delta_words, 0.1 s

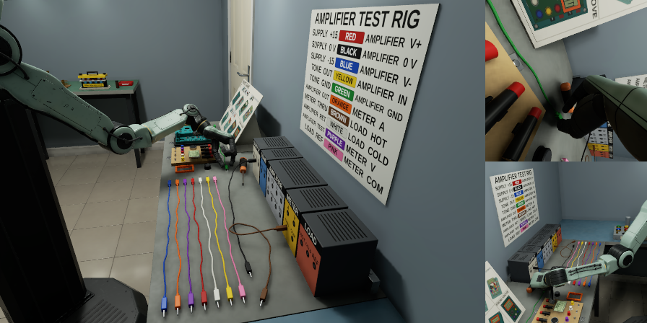R -61 550 1113, 18 78 -59, 98 -10 17, 7, tips 20 38 149, 21 75 150, 8 52 90, -13 48 80. Base. Camera 576, 0 44 90, 100 -1 0

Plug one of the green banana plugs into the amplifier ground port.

R down 9 near 1 tipaway 0 open 1t500500500i500500500m500500499r500500500 B500500500
